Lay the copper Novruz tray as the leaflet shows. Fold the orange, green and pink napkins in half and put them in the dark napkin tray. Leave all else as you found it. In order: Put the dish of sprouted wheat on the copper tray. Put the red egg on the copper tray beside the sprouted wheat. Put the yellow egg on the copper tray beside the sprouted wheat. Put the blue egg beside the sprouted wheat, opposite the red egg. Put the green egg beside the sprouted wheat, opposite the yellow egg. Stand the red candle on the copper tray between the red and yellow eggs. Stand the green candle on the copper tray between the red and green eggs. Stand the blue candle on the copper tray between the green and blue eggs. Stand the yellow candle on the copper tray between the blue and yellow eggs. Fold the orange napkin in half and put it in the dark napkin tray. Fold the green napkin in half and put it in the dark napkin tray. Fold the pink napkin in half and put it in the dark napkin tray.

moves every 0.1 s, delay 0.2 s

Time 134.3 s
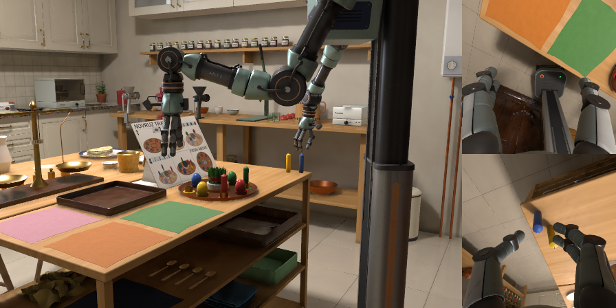C510 R581590766490599511427500431046t500468646i512530646m488530647e607466718 L459554554500600500508500600126t500575645i512426647m488426647e536512546

hold
hold
R501501499
R500505500t500501500
R500511502
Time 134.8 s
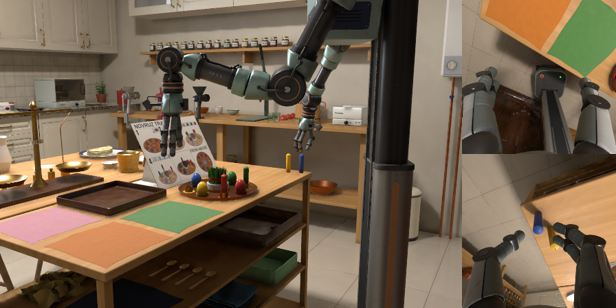C510 R581591766490599512428501431046t500468646i512530646m488530647e607469717 L458554554500600500508500600126t500575645i512426647m488426647e536512546

R500516503m500499500
R500517503t500501500i500499500
R499518503500500500500
R499518503t500505499i500497500m500496499
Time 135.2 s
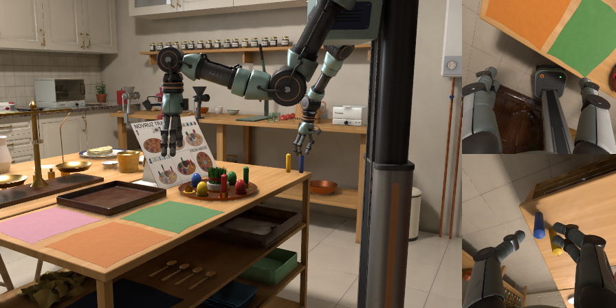C510 R581597768490599511428500431045t500469646i512530646m488530647e606477713 L459554554500600500508500600126t500575645i512426647m488426647e536512546

R500518502t500501500i500499500m500499500
R500513501
R500507500
R501502500500500500500
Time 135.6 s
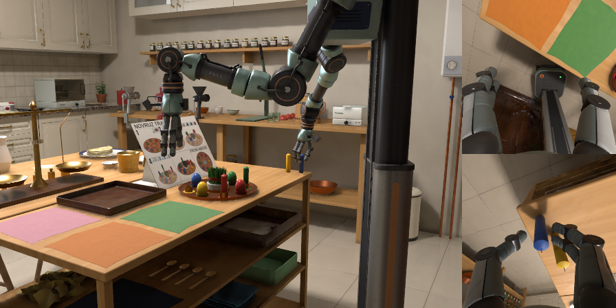C510 R580605769489599511428500431040t500471645i512529646m488528647e598489708 L458554554500600500508500600126t500575645i512426647m488426647e536512546

hold
hold
hold
hold
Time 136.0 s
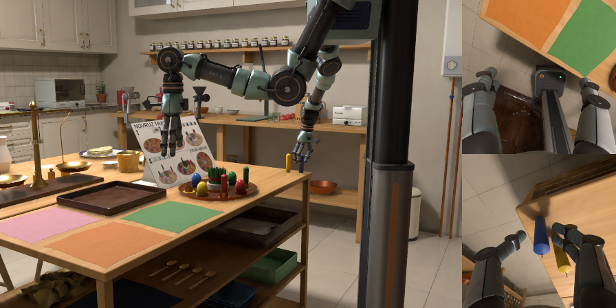C510 R580606769490599511428500431041t500470646i512529646m488529647e594492707 L458554554500600500508500600126t500575645i512426647m488426647e536512546

Rt500504500i500496500m500495500
Rt500505500i500495500
Rt500505500i500495500m500494500
Rt500505500i500495500m500494500
Rt500505500i500495500m500494500
Rt500505500i500495500m500494500
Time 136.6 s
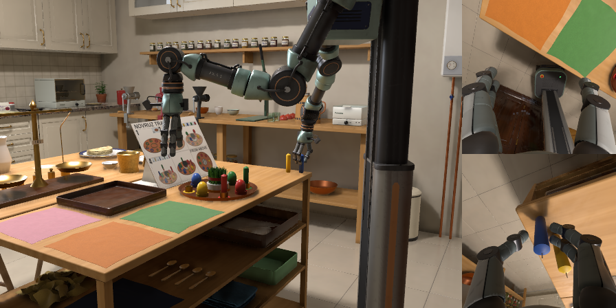C510 R580606769490599511428500431032t500475646i512524646m488524647e594492707 L458554554500600500508500600126t500575645i512426647m488426647e536512546

Rt500505500i500495500m500494500
Rt500505500i500495500m500494500
Rt500505500i500495500m500494500
Rt500501500i500495500m500499500
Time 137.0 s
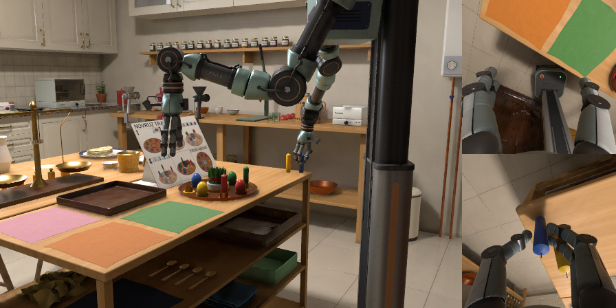C510 R580606769490599511428500431020t500481646i512519646m488517647e594492707 L458554554500600500508500600126t500575645i512426647m488426647e536512546

Rt500502499i500499500m500498499
Rt500506498i500497499m500495498
Rt500510496i500495498m500492497
Rt500509497
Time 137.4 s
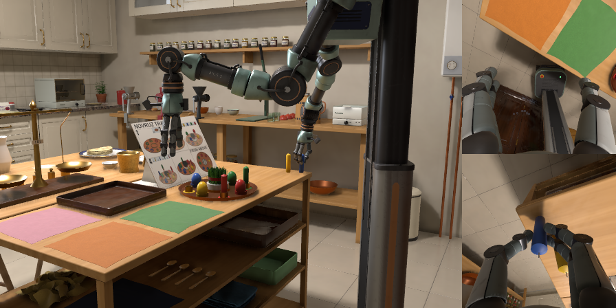C510 R580606769490599511428500431016t500482646i512515647m488515647e594492707 L458554554500600500508500600126t500575645i512426647m488426647e536512546

hold
Ri500494497
hold
Ri500494498
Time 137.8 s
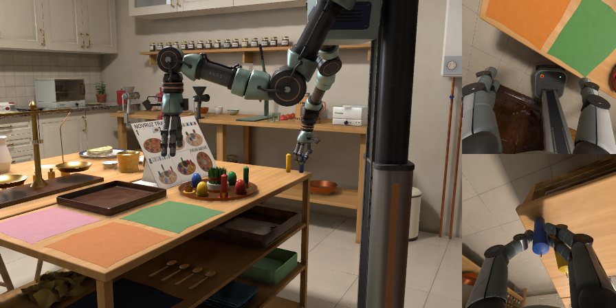C510 R580606769490599511428500431013t500484645i512515647m488514647e594492707 L458554554500600500508500600126t500575645i512426647m488426647e536512546

hold
hold
hold
R501494499
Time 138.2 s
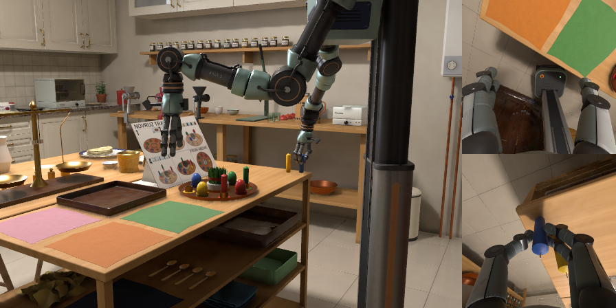C510 R580606769490599511428500431013t500484645i512515646m488514647e594492707 L458554554500600500508500600126t500575645i512426647m488426647e536512546

R500488499
R500479499
R499472498
R495469490
